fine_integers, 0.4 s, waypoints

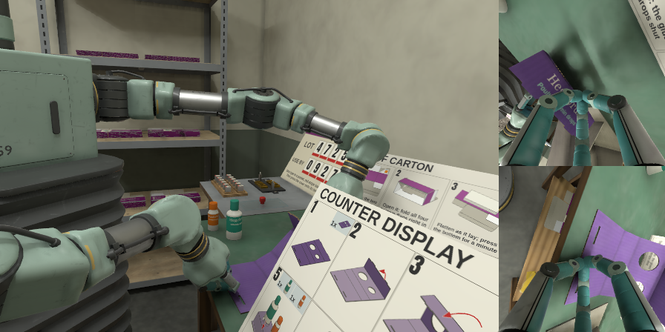R 386 223 14, 6 59 -81, 65 59 48, 0, tips 0 -3 145, 8 6 146, -6 7 144. L 527 414 98, -27 -36 -89, 53 72 -45, 0, tips 0 8 146, 7 -3 145, -7 -3 145. Base. Camera 730 -273 413, -50 84 -22, 86 52 3
38594,22266,1399,-10110,-26564,-8970,0,0,-307,14474,786,581,14588,-554,715,14445,52730,41372,9811,-9215,-27740,6566,0,0,810,14614,652,-281,14474,-666,-261,14483,0,0,0

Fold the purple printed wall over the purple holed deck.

38561,22262,1197,-10120,-26561,-8944,0,0,309,14135,59,77,14117,-63,28,14143,52071,40452,8678,-9134,-27692,6839,0,0,387,14479,60,-25,14155,-106,-59,14187,4,-2,-2
